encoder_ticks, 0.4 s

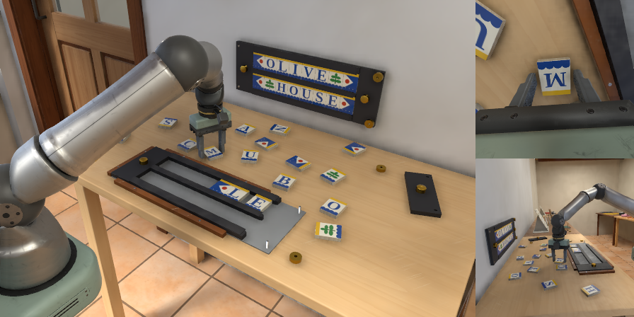R joints 34 57 56 92 -52 61 -30, 608 11 874, 0 0 -100, -92 39 0, 56. Torso joints 510. Base. Camera -205 -672 1512, 69 50 -53, 59 -81 0
2438,2692,2681,3090,1458,2743,1701,56,510,0,0,2048

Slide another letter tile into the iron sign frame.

2438,2692,2682,3090,1458,2743,1701,34,510,0,0,2048
